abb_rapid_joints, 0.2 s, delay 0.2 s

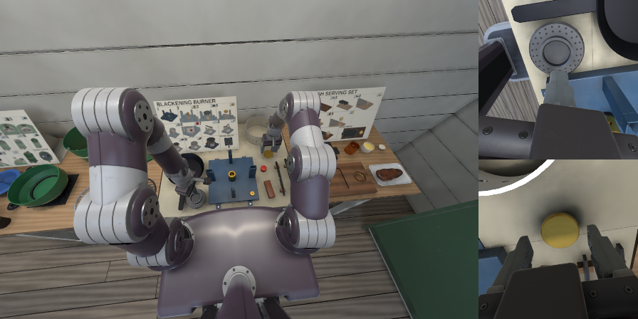R joints 5 53 14 84 0 30 -5, 508 -226 50, -1 0 -100, 1 -100 0, 72. L joints -4 11 33 133 -1 3 74, 275 175 118, 0 0 -100, 94 -35 0, 0. Torso joints 724. Base. Camera 10 -7 804, 51 -5 -86, -10 -100 0
T_ROB_R: MoveAbsJ [4.8,52.8,14.1,83.6,-0.1,29.9,-5.2], vmax, fine, tool0;
T_ROB_R: g_MoveTo 72.0;
T_ROB_L: MoveAbsJ [-3.9,11.4,33.4,132.8,-1.0,2.5,74.2], vmax, fine, tool0;
T_ROB_L: g_MoveTo 0.0;
Set_torso [723.8];
Set_base [0.0,0.0,0.0];

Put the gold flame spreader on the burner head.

T_ROB_L: MoveAbsJ [-3.9,11.5,33.4,132.7,-1.3,2.6,74.4], vmax, fine, tool0;
T_ROB_L: g_MoveTo 40.0;
